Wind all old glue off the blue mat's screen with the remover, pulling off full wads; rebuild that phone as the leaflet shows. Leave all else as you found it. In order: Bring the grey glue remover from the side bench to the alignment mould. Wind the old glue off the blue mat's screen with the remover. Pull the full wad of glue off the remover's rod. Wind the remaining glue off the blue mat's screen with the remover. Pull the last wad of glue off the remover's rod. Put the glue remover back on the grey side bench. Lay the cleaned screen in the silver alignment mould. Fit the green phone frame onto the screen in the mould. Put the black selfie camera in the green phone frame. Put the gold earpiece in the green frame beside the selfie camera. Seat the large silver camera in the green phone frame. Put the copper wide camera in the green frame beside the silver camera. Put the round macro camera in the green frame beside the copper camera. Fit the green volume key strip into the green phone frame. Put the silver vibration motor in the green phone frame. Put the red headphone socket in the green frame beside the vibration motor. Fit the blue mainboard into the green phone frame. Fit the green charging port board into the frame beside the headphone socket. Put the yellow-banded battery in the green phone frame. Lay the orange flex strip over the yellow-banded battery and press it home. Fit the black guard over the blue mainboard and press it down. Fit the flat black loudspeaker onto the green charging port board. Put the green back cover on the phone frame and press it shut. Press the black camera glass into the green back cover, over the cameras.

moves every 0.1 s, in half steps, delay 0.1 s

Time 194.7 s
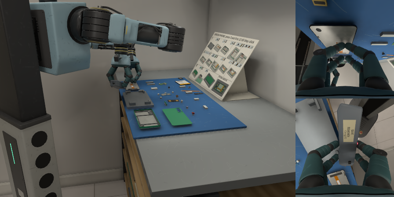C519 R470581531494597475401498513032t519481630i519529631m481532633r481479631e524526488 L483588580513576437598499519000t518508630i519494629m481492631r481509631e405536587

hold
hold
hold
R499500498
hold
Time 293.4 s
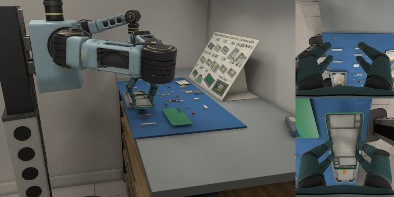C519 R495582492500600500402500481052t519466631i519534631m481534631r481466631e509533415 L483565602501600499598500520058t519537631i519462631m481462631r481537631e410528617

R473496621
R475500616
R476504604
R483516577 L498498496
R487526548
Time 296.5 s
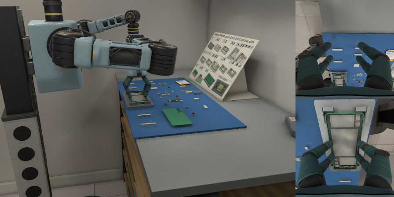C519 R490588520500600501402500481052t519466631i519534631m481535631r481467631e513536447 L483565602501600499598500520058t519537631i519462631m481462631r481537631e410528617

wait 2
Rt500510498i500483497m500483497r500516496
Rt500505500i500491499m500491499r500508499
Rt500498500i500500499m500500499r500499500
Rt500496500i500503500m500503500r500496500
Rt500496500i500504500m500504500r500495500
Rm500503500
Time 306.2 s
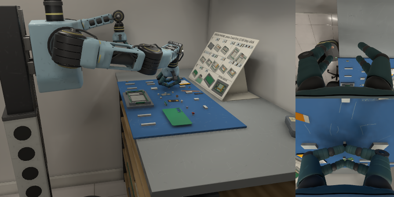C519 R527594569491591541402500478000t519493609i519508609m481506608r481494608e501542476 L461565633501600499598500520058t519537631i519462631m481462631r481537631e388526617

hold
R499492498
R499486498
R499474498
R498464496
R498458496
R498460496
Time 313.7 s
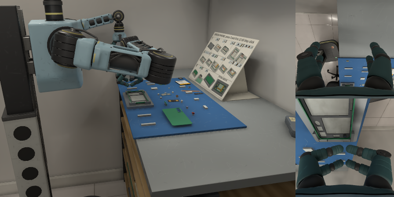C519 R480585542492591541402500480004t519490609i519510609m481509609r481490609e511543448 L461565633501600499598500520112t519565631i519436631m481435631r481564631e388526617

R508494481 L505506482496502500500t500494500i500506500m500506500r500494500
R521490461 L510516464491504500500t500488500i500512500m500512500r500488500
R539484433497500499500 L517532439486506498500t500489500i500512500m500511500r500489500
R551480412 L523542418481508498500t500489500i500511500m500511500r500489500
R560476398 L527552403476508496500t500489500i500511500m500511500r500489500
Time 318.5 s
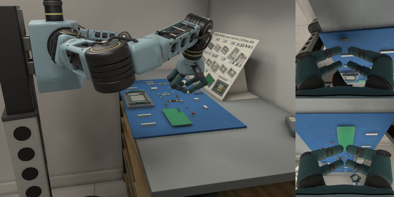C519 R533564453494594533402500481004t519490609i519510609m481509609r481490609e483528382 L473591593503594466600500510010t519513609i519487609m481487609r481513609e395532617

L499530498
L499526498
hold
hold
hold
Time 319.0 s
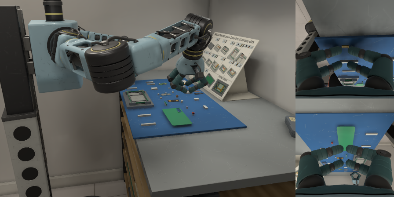C519 R533564453494594533402500481004t519490609i519510609m481509609r481490609e483528382 L473597593505594467599500514010t519513609i519487609m481487609r481513609e395533617

L497500499
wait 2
Lt500495500i500505500m500505500r500495500
hold
Lt500495500i500505500m500505500r500495500
Lt499500500i500501500m500505500r500495500
Lt500499499m500501500r500499500
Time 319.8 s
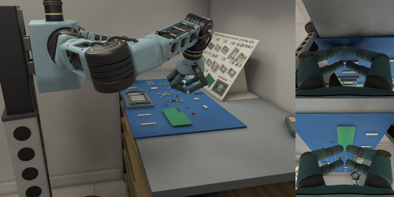C519 R533564453494594533402500481004t519490609i519510609m481509609r481490609e483528382 L473597593505594467599500514004t519510610i519490610m481491609r481509609e395533617

Lt500497498i500504497m500502498r500498498
Lt500496498i500505497m500502497r500498497
Lm500503497r500497497
hold
hold
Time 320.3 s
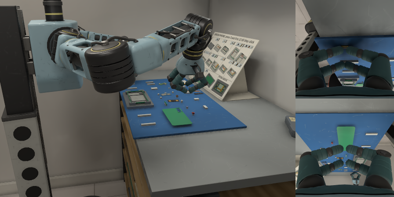C519 R533564453494594533402500481004t519490609i519510609m481509609r481490609e483528382 L473597593505594467599500514004t518510610i519490610m481494608r481506608e395533617

L498494501r500498499
L498484501
L498470501
L497456499
L497450499
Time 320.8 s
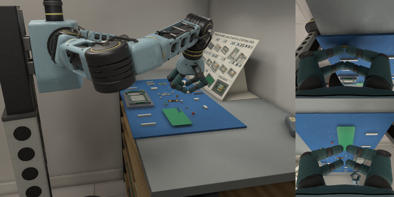C519 R533564453494594533402500481004t519490609i519510609m481509609r481490609e483528382 L473594593505594467599500514004t518510610i519490610m481494608r481506608e394533617

L499452498
L499468498
hold
hold
hold
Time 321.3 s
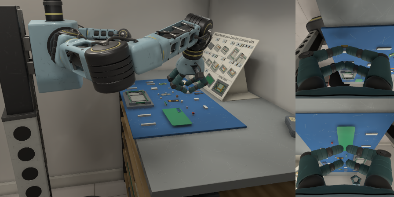C519 R533564453494594533402500481004t519490609i519510609m481509609r481490609e483528382 L473587593505594467599500514004t518510610i519490610m481494608r481506608e394531617

hold
L503498479
L507498455500498500500
L516498422503498501500
L522500397
L526500377504498500500
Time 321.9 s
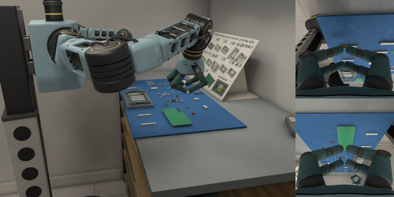C519 R533564453494594533402500481004t519490609i519510609m481509609r481490609e483528382 L475587585505594467599500515004t518510610i519490610m481494608r481506608e396532617

L528498367504498500500i500506496
L528498363504496500500e590510493
Re501496502 L530498362504496500500e603514484
L528498363e610512475
L528498363504498500500e616516465
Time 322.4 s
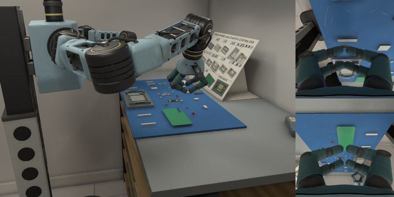C519 R533564453494594533402500481004t519490609i519510609m481509609r481490609e483528382 L481587559505596471599500517004t518510610i519490610m481494608r481506608e412535616

L526502368e615512457
L525506380504498500500
L519518409
L511528439
L504526471499498498500
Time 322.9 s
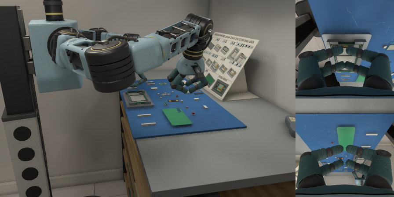C519 R534564453494594533402500481004t519490609i519510609m481509609r481490609e483527382 L486588534504597475598501518004t518510610i519490610m481494608r481506608e434537608

hold
hold
hold
hold
hold
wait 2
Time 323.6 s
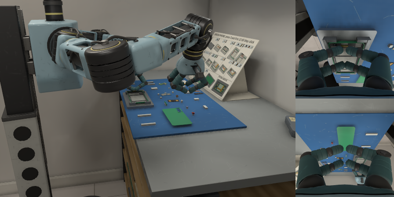C519 R533564453494594533402500481004t519490609i519510609m481509609r481490609e483527382 L487591532505596474598500519004t518510610i519490610m481494608r481506608e436539606

hold
L496504502
L496506502
L496508502
L496504502
hold
Lt500497498i499506495
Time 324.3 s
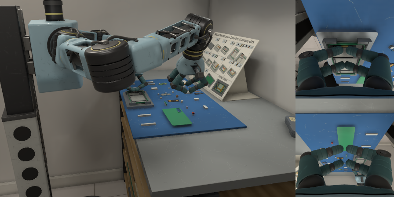C519 R533564453494594533402500481004t519490609i519510609m481509609r481490609e483527382 L487592532505596474598500519004t518510610i519490610m481494608r481506608e436540606

hold
hold
Lt500498499i500503498m500501499r500499499
Lt500499500i500500501m500499500r500499500
Lt500502500i500497500m500498500r500502500
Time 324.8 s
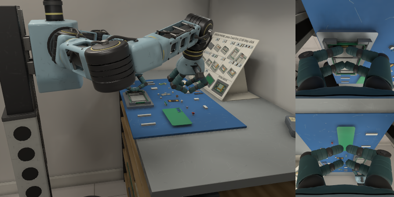C519 R533564453494594533402500481004t519490609i519510609m481509609r481490609e483527382 L486592532505596474598500519004t518510610i519490610m481493608r481507608e436540607

Lt500504500i500496500m500497500r500504500
Lt500503500i500498500m500497500r500504500
Li500500499m500497501r500504501
Lt500500499m500497501
hold
L498494501
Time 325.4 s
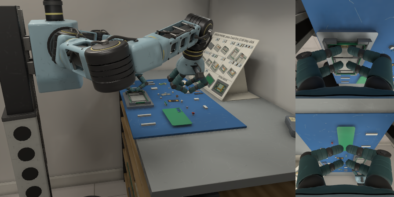C519 R533564453494594533402500481004t519490609i519510609m481509609r481490609e483527382 L486592532505596474598500519009t518513609i519487610m481489609r481512609e436540606

L498484501
L498472501
L498462501
L498464501
hold
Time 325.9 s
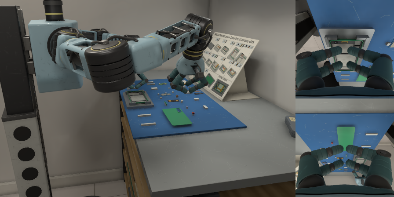C519 R533564453494594533402500481004t519490609i519510609m481509609r481490609e483527382 L487588532505596474598500519009t518513609i519487609m481488609r481512609e436538607

L496488502500502500500
hold
hold
hold
L498488501
L498478501
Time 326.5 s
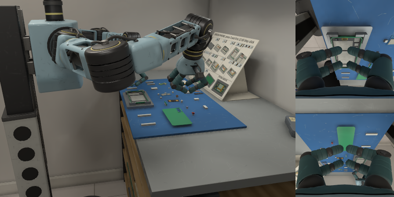C519 R533564453494594533402500481004t519490609i519510609m481509609r481490609e483527382 L486586532505596474598500518009t518513609i519487609m481488609r481512609e436537607

L498470501
L498472501
L497480499
hold
hold
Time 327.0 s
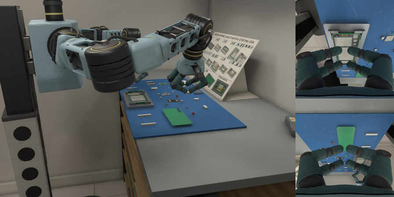C519 R533564453494594533402500481004t519490609i519510609m481509609r481490609e483527382 L486581532505596474598500518009t518513609i519487609m481488609r481512609e437535607

L498498501
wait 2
B500501497
B500503488
B499507474
B498511460
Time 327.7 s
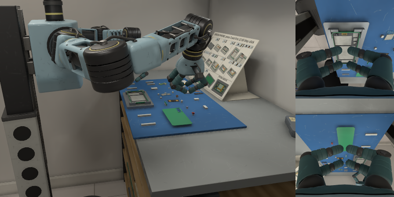C519 R533564451494594533402500482004t519490609i519510609m481509609r481490609e481527382 L487581532504596474599500517009t518513609i519487609m481488609r481512609e438535607

B498515448
B499518439
B499520430
B498522424
B498523421
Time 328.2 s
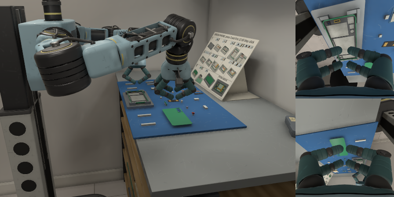C519 R520564435500594534400500501004t519490609i519510609m481509609r481490609e457527377 L490581523500596474600500498009t518513609i519487609m481488609r481512609e457535606

B498523420
B498522422
B498521427
B499519434
B499516443
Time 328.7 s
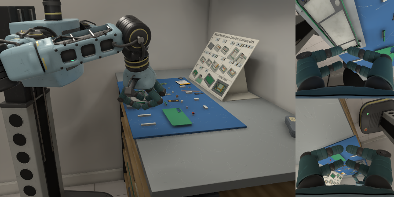C519 R497564417510594533404500528004t519490609i519510609m481509609r481490609e419527378 L492581509492596475596500470009t518513609i519487609m481488609r481512609e483535598

B499513455
B499509468
B499505481
hold
hold
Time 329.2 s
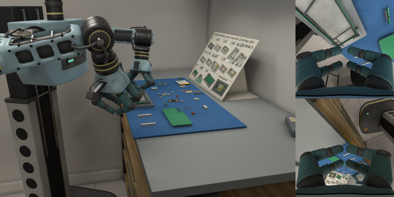C519 R483564410514594531409500542004t519490609i519510609m481509609r481490609e400527382 L492581502489596476590500457009t518513609i519487609m481488609r481512609e496535591

hold
hold
hold
L507500514500508500500m500499500r500501500
L519502526500516500500
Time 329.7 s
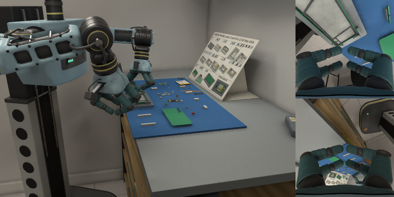C519 R483564409514594531409500542004t519490609i519510609m481509609r481490609e400527382 L492581501489596476590500456009t518513609i519487609m481488609r481512609e496535591

L535502546498528501500
L545504558499538503500
L552504568499546503500
L555506574499550503500
L558506576499550503500
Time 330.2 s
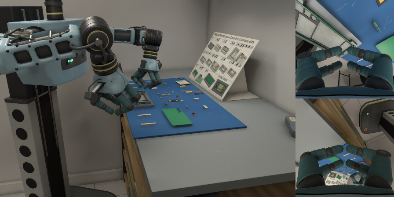C519 R483564409514594531409500542004t519490609i519510609m481509609r481490609e400527382 L500581511482596479578501437009t518513609i519487609m481487609r481513609e493535596

L558506576501550502500
L560504576501550502500
L558504576501550502500
L559504574500552500500
L557506575500552500500
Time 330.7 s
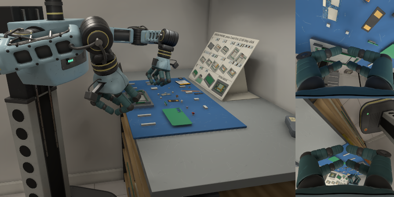C519 R483564409514594531409500542004t519490609i519510609m481509609r481490609e400527382 L512583526474596486551502414009t518513609i519487609m481487609r481513609e490535601

L557506575501552502500
L558506576501550502500
L558506576501550502500
L560504576500550500500
L557504575500552500500
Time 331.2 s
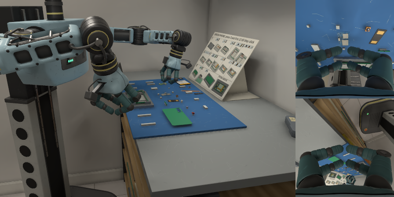C519 R483564409514594531409500542004t519490609i519510609m481509609r481490609e400527382 L524584542469595496517501402009t518513609i519487609m481487609r481513609e490535601

L557504575501552502500
L557506573501552502500
L559506574501552502500
L559506574500552500500
L557506575500550500500
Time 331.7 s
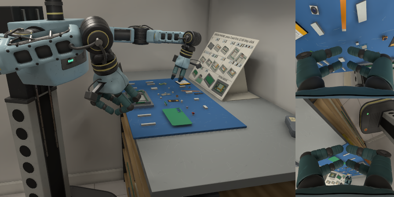C519 R483564409514594531409500542004t519490609i519510609m481509609r481490609e400527382 L537585557467594507481500402009t518513609i519487609m481487609r481513609e492534599

L556506571500548500500
L551508566502546499500
L543514553502538499500
L530518539502528499500
L517516523502518499500
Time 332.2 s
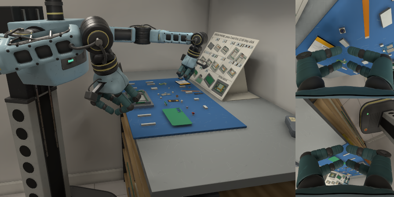C519 R483564410514594531409500542004t519490609i519510609m481509609r481490609e400527382 L547587570469594516452499412009t518513609i519487609m481487609r481513609e494533595

hold
hold
hold
hold
hold
hold
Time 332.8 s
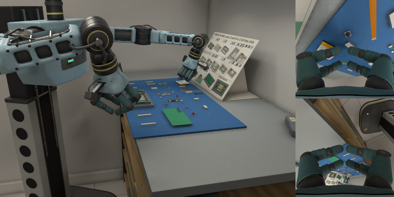C519 R483564410514594531409500542004t519490609i519510609m481509609r481490609e400527382 L549589572471594518447500415009t518513609i519487609m481487609r481513609e495533593

hold
L497500499
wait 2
L497502499499492498500
L497506495499486498500
L500510491499474498500
L500514487500468500500
L501516484500464500500
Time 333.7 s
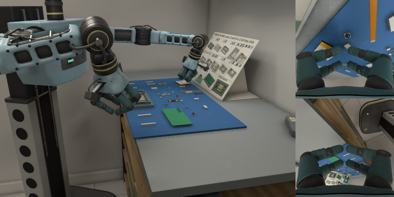C519 R483564410514594531409500542004t519490609i519510609m481509609r481490609e400527382 L549590571470594516452500412009t518513609i519487609m481487609r481513609e495534593

L499516485500464500500
L500518487500468500500
L498520490500474500500
L499522494
L497522499499492498500
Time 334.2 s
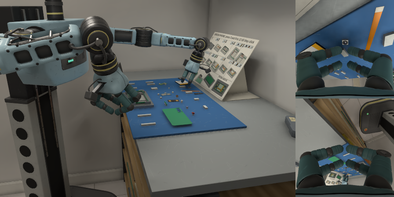C519 R483564410514594531409500542004t519490609i519510609m481509609r481490609e400527382 L550593568467594509475500403009t518513609i519487609m481487609r481513609e496536590

L498516501
hold
hold
hold
Lt500495500i500505500m500505500r500495500
hold
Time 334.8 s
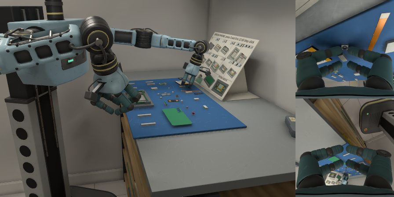C519 R483564410514594531409500542004t519490609i519510609m481509609r481490609e400527382 L550597568467594507478500402009t518513609i519487609m481487609r481513609e496537590

Lt500495500i500505500m500505500r500495500
Lt500501500i500500499m500505500r500495500
Lt500499499i500502499m500501500r500499500
Lt500497498i500504497m500501498r500499498
Lt500496498i500505497m500502497r500498497
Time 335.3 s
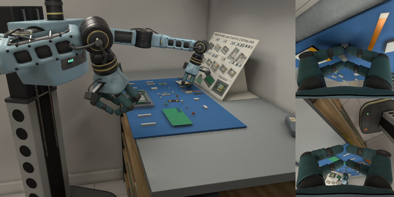C519 R483564409514594531409500542004t519490609i519510609m481509609r481490609e400527382 L550596568467594507478500402003t518510609i519490609m481493609r481507609e496537590

hold
hold
L498494501
L498484501
L498468501t500497498i500504498m500501500r500499500
L496456502t500498498
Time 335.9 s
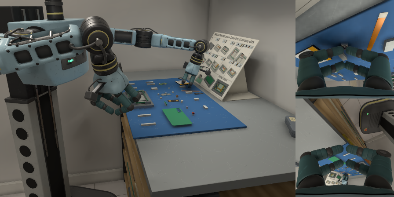C519 R483564410514594531409500542004t519490609i519510609m481509609r481490609e400527382 L550595568467594507478500402003t519509609i519490610m481493607r481507607e496537590

L496452502
L496454502t500498499
L497466499
hold
hold
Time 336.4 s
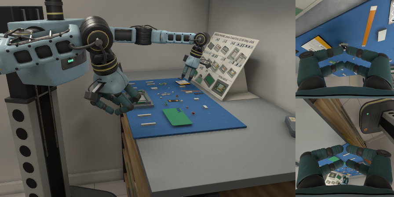C519 R483564410514594531409500542004t519490609i519510609m481509609r481490609e400527382 L550587568468594507478500402003t519509609i519490610m481493608r481507608e496533591

L498498501
hold
hold
L479500492500496500500
L458500482500492500500
L430498469500488500500
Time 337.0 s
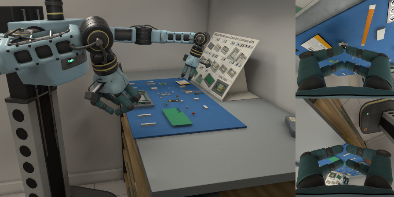C519 R483564409514594531409500542004t519490609i519510609m481509609r481490609e400527382 L548587567467594507479500402003t519509610i519490610m481493608r481507608e496533592

L407498458500482500500e465502563
L390498450499478503500
L381498445499476503500i500504497
L378498443497476504500t500497498i500505497
L375498442499476503500m500502499r500498499
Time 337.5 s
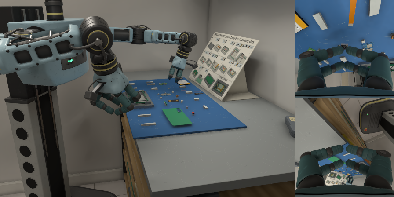C519 R483564410514594531409500542004t519490609i519510609m481509609r481490609e400527382 L529586558467595503491501400003t519509610i519490610m481493608r481507608e489534604

L375498442499476503500i500505496
L375498442499474503500
L375498442497474504500
L376500444497476504500
L381502445497476504500
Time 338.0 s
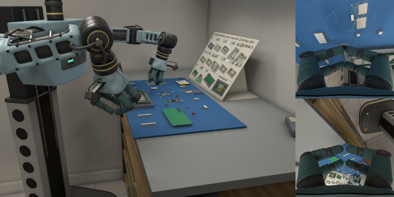C519 R483564410514594531409500542004t519490609i519510609m481509609r481490609e400527382 L505586546468595498508500400003t519509610i519490610m481493608r481506608e483535612

L391508452499478503500
L419518463499484503500
L445528477499490503500
L472524487
Li500505497m500501499r500499499
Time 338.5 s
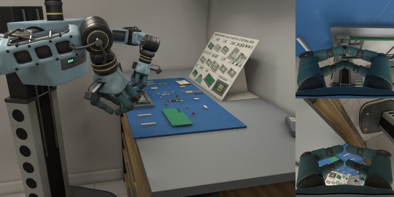C519 R483564409514594531409500542004t519490609i519510609m481509609r481490609e400527382 L487589537467594494520500402003t519509610i519490610m481493608r481506608e481537614

Lt500498499i500503498
hold
hold
L502504504500502500500
L506506504500504500500
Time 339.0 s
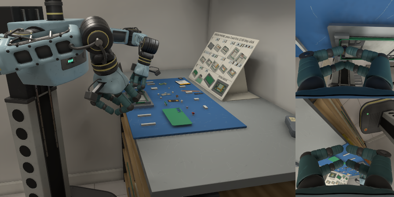C519 R483564409514594531409500542004t519490609i519510609m481509609r481490609e400527382 L486591537467594493520500402003t519509610i519490610m481493608r481507608e480537613

hold
hold
L498502501500502500500
L498502501
hold
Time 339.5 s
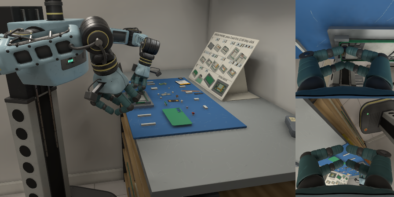C519 R483564409514594531409500542004t519490609i519510609m481509609r481490609e400527382 L487591537467594494518500402003t519510610i519490610m481493608r481507608e481538613

hold
Lt500499499i500502499m500500499r500500499
Lt500500499i500500501m500501500r500501500
Lt500502500i500498500m500498500r500502500
Lt500503500i500497500m500497500r500503500
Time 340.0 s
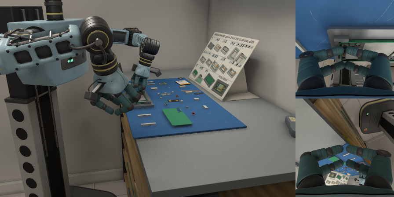C519 R483564409514594531409500542004t519490609i519510609m481509609r481490609e400527382 L487591537467594494518500402003t519510610i519491609m481493608r481507608e481538613

Lr500502500
Li500497501
Li500497501
hold
L499494503i500497502
L499486503i500497502
L499474503i500497502
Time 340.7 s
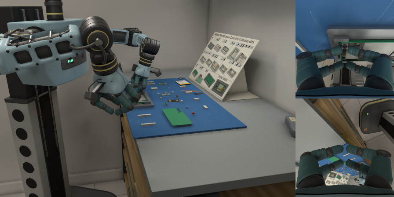C519 R483564409514594531409500542004t519490609i519510609m481509609r481490609e400527382 L487591537466594494518500402009t519513610i519487609m481490608r481510608e481538613

L498462501i500501500m500499500r500501500
L498462501t500499500m500499501r500502501
Li500502499m500498501
Lt500499499
hold
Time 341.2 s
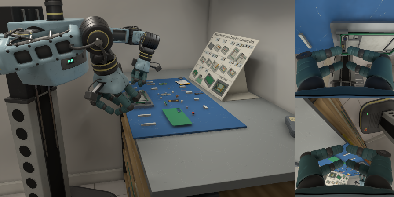C519 R483564409514594531409500542004t519490609i519510609m481509609r481490609e400527382 L487585537467594494518500402008t519512610i519487609m481489609r481511609e481536613

hold
L496512502t500501500i500499500m500499500r500501500
L496526502500498500500e498502501
L496534502r500501500e498504501
L498534501
L498528501500498500500
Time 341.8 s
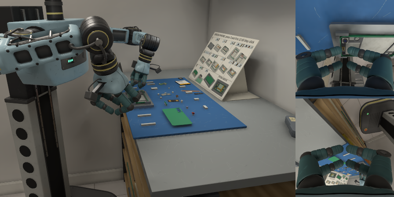C519 R483564409514594531409500542004t519490609i519510609m481509609r481490609e400527382 L487588537466594494519500402009t519512609i519487609m481487609r481512609e481536613

L498522501
L498514501
hold
hold
L499504503498500501500i500498503
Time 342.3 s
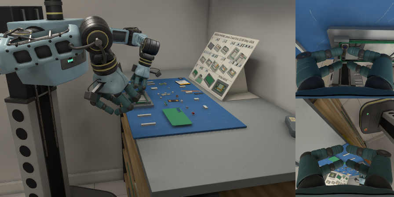C519 R483564409515594531409500542004t519490609i519510609m481509609r481490609e400527382 L487592537467594494520500402008t519513609i519489606m481487609r481513609e481537613

Li500497504
Li500497505
Li500496505
Lt500495500i500502503m500505500r500495500
L498502501
L498500501t500495500i500503502m500505500r500495500
L496500502t500500499i500498502m500505500r500495500
